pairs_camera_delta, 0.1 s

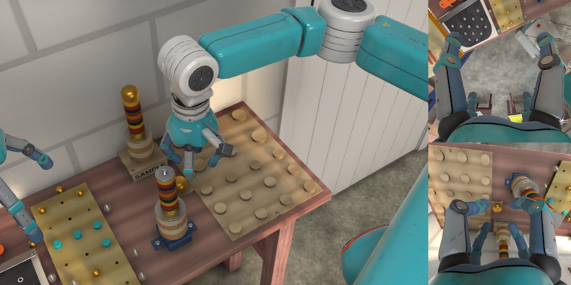R -34 31 838, 2 67 75, -99 -10 11, 46, tips 0 -30 123, 30 0 123, 0 30 123, -29 0 123. L -254 68 544, 2 67 74, 61 -60 52, 126, tips 0 73 123, 73 0 123, 0 -73 123, -73 0 123. Camera 819, -2 -67 -74

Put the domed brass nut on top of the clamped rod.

R: position x=-9 y=+4 z=+26 rotation rx=-0.2 ry=-6.3 rz=-7.1 grip=-1 thumb thumb_x=+0 thumb_y=+0 thumb_z=+0 index index_x=+0 index_y=+0 index_z=+0 middle middle_x=+0 middle_y=+0 middle_z=+0 ring ring_x=+0 ring_y=+0 ring_z=+0 | L: position x=+0 y=+0 z=-1
